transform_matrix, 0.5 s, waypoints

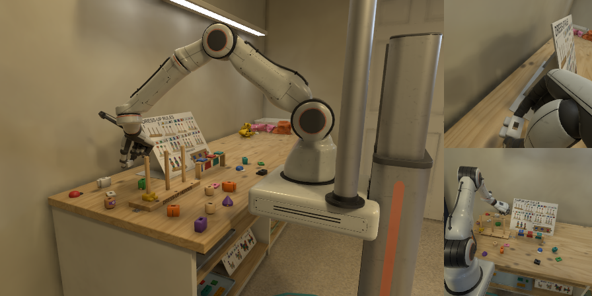R 817 16 93, 41 2 -91, 21 -98 7, 21, tips 21 37 176, 22 95 178, 9 63 90, -14 59 80, -31 59 73. Base. Camera -113 870 415, 47 -86 -21, -88 -48 0
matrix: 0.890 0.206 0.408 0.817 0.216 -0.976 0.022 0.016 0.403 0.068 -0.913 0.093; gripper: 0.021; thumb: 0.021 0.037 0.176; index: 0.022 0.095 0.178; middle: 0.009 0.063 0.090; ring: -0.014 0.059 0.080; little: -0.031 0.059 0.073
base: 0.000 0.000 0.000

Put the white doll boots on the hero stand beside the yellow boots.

matrix: 0.606 0.734 0.306 0.768 0.688 -0.677 0.263 0.031 0.400 0.051 -0.915 0.139; gripper: 0.006; thumb: 0.022 0.049 0.173; index: 0.024 0.083 0.175; ring: -0.014 0.061 0.080; little: -0.031 0.059 0.072
